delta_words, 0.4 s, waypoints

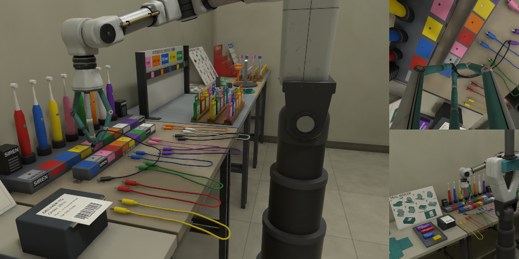R -293 294 818, 0 100 0, 95 0 -30, 11, tips 0 -13 199, 10 6 198, -9 6 198. Base. Camera 391, 0 31 95, 100 1 0

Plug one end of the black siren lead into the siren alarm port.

R right 1 down 31 away 1 tipaway 0 close 11t500502500i494498498m506497498 B500500500
